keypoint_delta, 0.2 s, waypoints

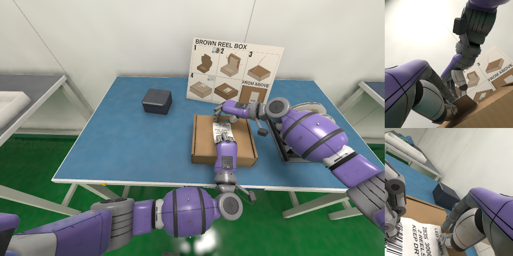R 113 464 412, -35 91 21, -78 -41 47, 8, tips 18 37 124, 21 61 126, 4 61 125, -12 61 121. L 123 457 310, 4 47 88, -4 88 -47, 0, tips 16 -39 124, 21 -52 125, 4 -52 125, -12 -47 121. Base. Camera 556, 0 78 63, 100 0 0

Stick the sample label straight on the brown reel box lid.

R502510502517509489484492509t487479502i500500500m500500500r500500500 L501481515498534474499527486t500505500i500494500m500494500r500494500 B500500500
